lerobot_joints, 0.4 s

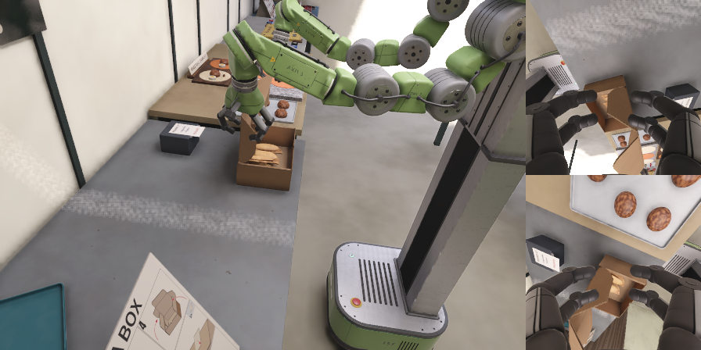R joints 15 17 47 53 76 -144 -151, 607 -259 224, 15 27 -95, -91 -33 -24, 43, tips 18 -29 131, 18 29 131, -18 29 131, -18 -29 131. L joints 10 27 53 33 79 -151 -137, 618 229 254, 1 -26 -96, 96 -26 8, 41, tips 19 28 131, 18 -29 131, -18 -29 131, -18 29 131. Torso joints 754. Base. Camera 490 1027 697, 7 -81 -58, -99 -14 7
{"right_j1.pos": 14.8, "right_j2.pos": 16.6, "right_j3.pos": 47.4, "right_j4.pos": 52.8, "right_j5.pos": 76.0, "right_j6.pos": -144.3, "right_j7.pos": -151.2, "right_grip.pos": 34, "right_thumb_x.pos": 18.1, "right_thumb_y.pos": -29.4, "right_thumb_z.pos": 130.7, "right_index_x.pos": 18.4, "right_index_y.pos": 29.3, "right_index_z.pos": 131.1, "right_middle_x.pos": -18.4, "right_middle_y.pos": 29.0, "right_middle_z.pos": 130.8, "right_ring_x.pos": -18.4, "right_ring_y.pos": -28.5, "right_ring_z.pos": 130.6, "left_j1.pos": 10.3, "left_j2.pos": 26.6, "left_j3.pos": 52.8, "left_j4.pos": 33.2, "left_j5.pos": 79.0, "left_j6.pos": -150.8, "left_j7.pos": -137.0, "left_grip.pos": 33, "left_thumb_x.pos": 18.9, "left_thumb_y.pos": 28.5, "left_thumb_z.pos": 130.8, "left_index_x.pos": 18.4, "left_index_y.pos": -28.6, "left_index_z.pos": 130.9, "left_middle_x.pos": -18.4, "left_middle_y.pos": -28.7, "left_middle_z.pos": 130.7, "left_ring_x.pos": -18.4, "left_ring_y.pos": 28.7, "left_ring_z.pos": 130.7, "t1.pos": 754.4, "forward.pos": 0.0, "left.pos": 0.0, "turn_left.pos": 0.0}

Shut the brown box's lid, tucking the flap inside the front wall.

{"right_j1.pos": 7.5, "right_j2.pos": 34.3, "right_j3.pos": 33.3, "right_j4.pos": 41.5, "right_j5.pos": 67.9, "right_j6.pos": -136.7, "right_j7.pos": -153.7, "right_grip.pos": 34, "right_thumb_x.pos": 18.1, "right_thumb_y.pos": -29.4, "right_thumb_z.pos": 130.7, "right_index_x.pos": 18.4, "right_index_y.pos": 29.4, "right_index_z.pos": 131.0, "right_middle_x.pos": -18.4, "right_middle_y.pos": 29.3, "right_middle_z.pos": 130.7, "right_ring_x.pos": -18.4, "right_ring_y.pos": -28.5, "right_ring_z.pos": 130.5, "left_j1.pos": 4.9, "left_j2.pos": 33.9, "left_j3.pos": 36.2, "left_j4.pos": 39.1, "left_j5.pos": 68.5, "left_j6.pos": -137.8, "left_j7.pos": -147.3, "left_grip.pos": 33, "left_thumb_x.pos": 18.9, "left_thumb_y.pos": 28.2, "left_thumb_z.pos": 130.6, "left_index_x.pos": 18.4, "left_index_y.pos": -28.2, "left_index_z.pos": 130.8, "left_middle_x.pos": -18.4, "left_middle_y.pos": -28.8, "left_middle_z.pos": 130.6, "left_ring_x.pos": -18.4, "left_ring_y.pos": 28.3, "left_ring_z.pos": 130.6, "t1.pos": 754.3, "forward.pos": 0.1, "left.pos": 0.1, "turn_left.pos": 0.0}
